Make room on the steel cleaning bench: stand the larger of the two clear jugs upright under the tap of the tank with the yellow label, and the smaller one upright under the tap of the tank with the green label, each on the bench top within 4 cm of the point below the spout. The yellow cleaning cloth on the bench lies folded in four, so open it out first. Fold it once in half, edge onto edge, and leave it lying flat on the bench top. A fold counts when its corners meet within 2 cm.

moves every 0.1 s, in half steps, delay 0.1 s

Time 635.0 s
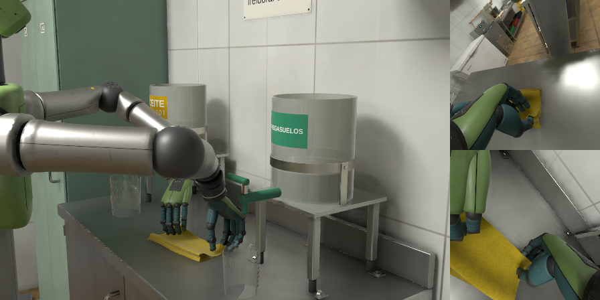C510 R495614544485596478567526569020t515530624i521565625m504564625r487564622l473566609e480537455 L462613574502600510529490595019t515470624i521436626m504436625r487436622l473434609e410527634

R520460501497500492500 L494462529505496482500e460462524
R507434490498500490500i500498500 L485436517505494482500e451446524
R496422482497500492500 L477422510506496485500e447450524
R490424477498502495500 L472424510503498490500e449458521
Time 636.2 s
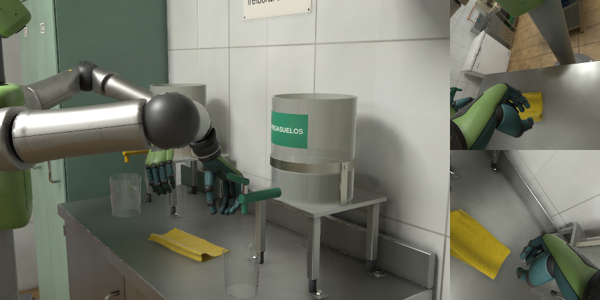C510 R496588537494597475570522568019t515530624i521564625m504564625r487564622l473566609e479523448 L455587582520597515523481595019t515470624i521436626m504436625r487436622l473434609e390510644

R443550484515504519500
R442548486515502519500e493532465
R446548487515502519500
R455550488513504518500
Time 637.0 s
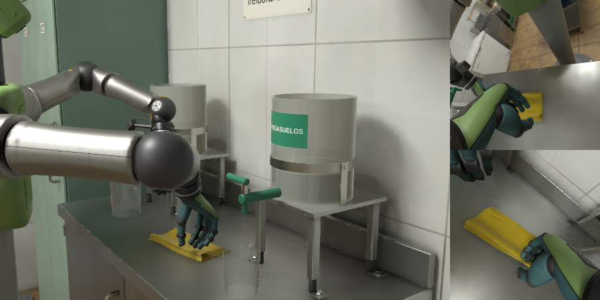C510 R477607533473596492568525569019t515530624i521564625m504564625r487564622l473566609e477537436 L455587582520597515523481595019t515470624i521436626m504436625r487436622l473434609e390511643

hold
hold
R500502500
R500506500
R501510498
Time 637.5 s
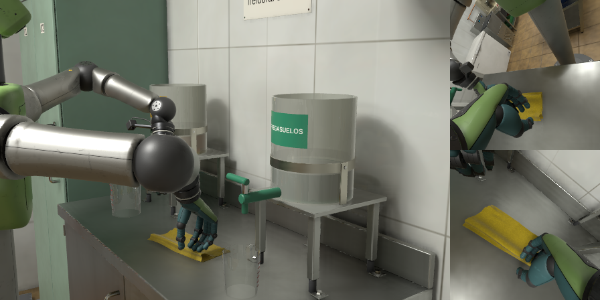C510 R476609533473596492568525569019t515530624i521564625m504564625r487564622l473566609e477538436 L455587582520597515523481595019t515470624i521436626m504436625r487436622l473434609e390511643

R503510499
R500510500
R500510500
R500510500
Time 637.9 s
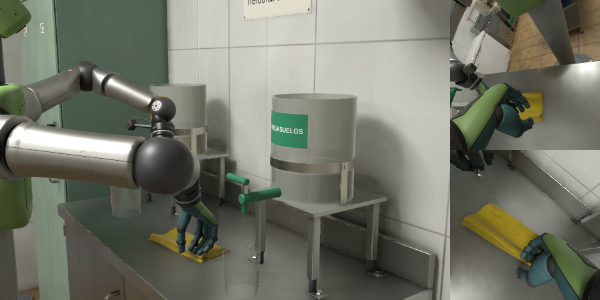C510 R476611533473596492568525569019t515530624i521564625m504564625r487564622l473566609e477539436 L455587582520597515523481595019t515470624i521436626m504436625r487436622l473434609e390511643

R500510500
R500510500
R502510501
R502510501
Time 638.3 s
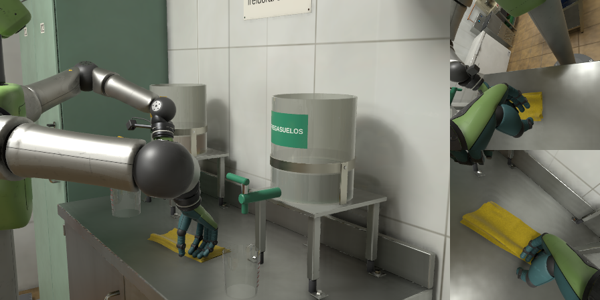C510 R477613533473596492568525569019t515530624i521564625m504564625r487564622l473566609e477540437 L455587582520597515523481595019t515470624i521436626m504436625r487436622l473434609e390511643

R500510500
R500500500
R498498499r500503501
hold
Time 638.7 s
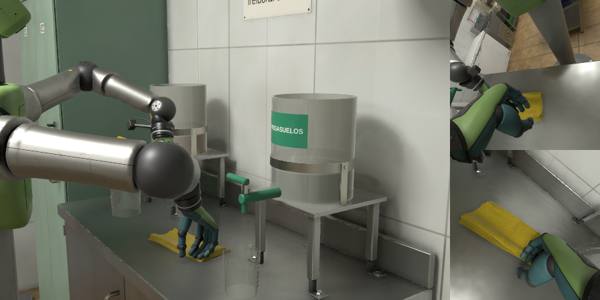C510 R477613534473596492568524569018t515530624i521563625m504563625r488563621l473566609e477541437 L455587582520597515523481595019t515470624i521436626m504436625r487436622l473434609e390511643

hold
Rr500501500
hold
R501496498m500501501
R499476497
R501454498
R511442501
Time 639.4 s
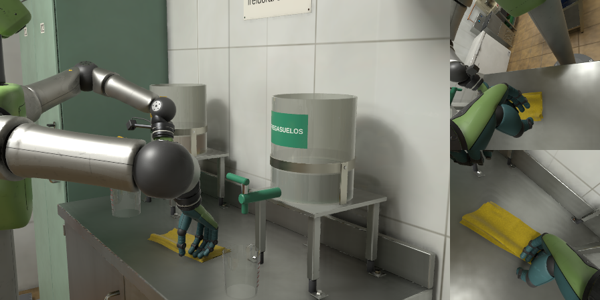C510 R477611533473596492568525569019t515530624i521564625m504564626r488565622l473566609e477540436 L455587582520597515523481595019t515470624i521436626m504436625r487436622l473434609e390511643

R519438503m500499499
R528436503
R533432501e500462500
R536430501
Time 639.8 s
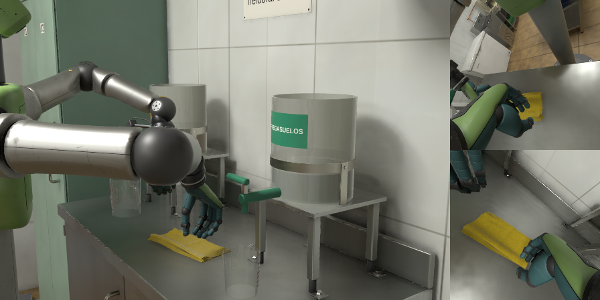C510 R480598534473596492568525569019t515530624i521564625m504564625r488565622l473566609e477534435 L455587582520597515523481595019t515470624i521436626m504436625r487436622l473434609e390511643

R532438503
R517464502
R504490500
hold
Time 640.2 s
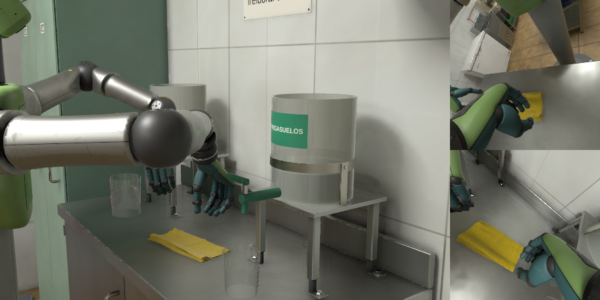C510 R486586534473596492568525569018t515530624i521564625m504563625r488565622l473566609e476528435 L455587582520597515523481595019t515470624i521436626m504436625r487436622l473434609e390511643

hold
hold
R500500500r500499500
hold
R500502500
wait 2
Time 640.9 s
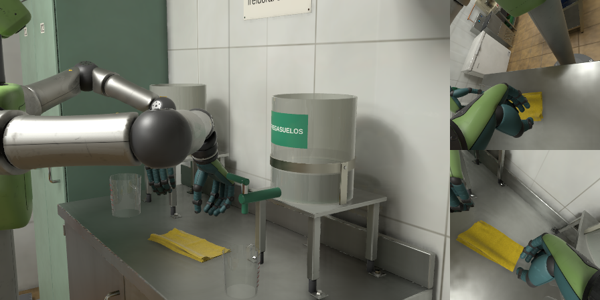C510 R487586534473596492568525569018t515530624i521564625m504563625r488564622l473566609e476528435 L455587582520597515523481595019t515470624i521436626m504436625r487436622l473434609e390511643

hold
hold
hold
hold
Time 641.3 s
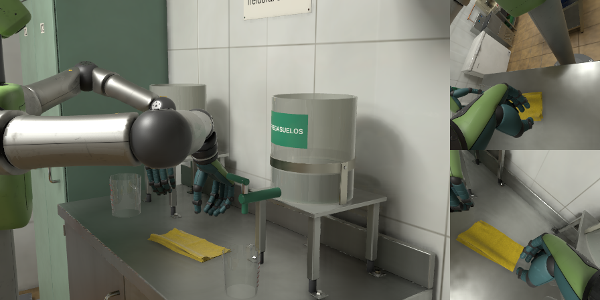C510 R487586534473596492568525569018t515530624i521564625m504563625r488564622l473566609e476528435 L455587582520597515523481595019t515470624i521436626m504436625r487436622l473434609e390511643

hold
hold
hold
hold
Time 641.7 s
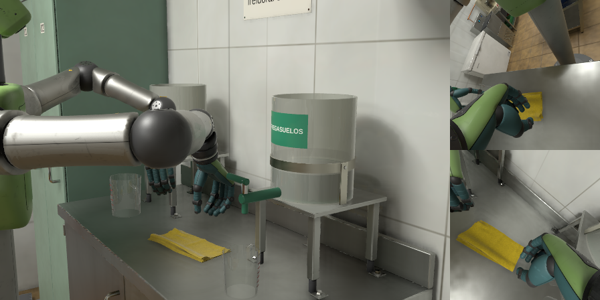C510 R487586534473596492568525569018t515530624i521564625m504563625r488564622l473566609e476528435 L455587582520597515523481595019t515470624i521436626m504436625r487436622l473434609e390511643

done
